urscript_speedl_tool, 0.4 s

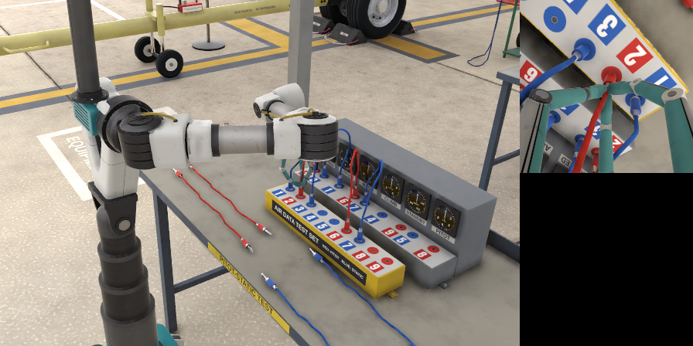R 138 898 1531, 17 98 7, -74 8 67, 0, tips 0 -5 200, 8 4 198, -5 2 200. Base. Camera 1020, 0 49 87, 100 -1 0

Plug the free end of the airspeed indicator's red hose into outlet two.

speedl(in_tool([-0.005, -0.002, -0.012, 0.00, 0.00, 0.00]), a=5)
rq_move(220)
set_thumb([0.000, -0.063, 0.008])
set_index([0.049, 0.028, 0.010])
set_middle([-0.057, 0.034, 0.012])
set_base([0.000, 0.000, 0.000])
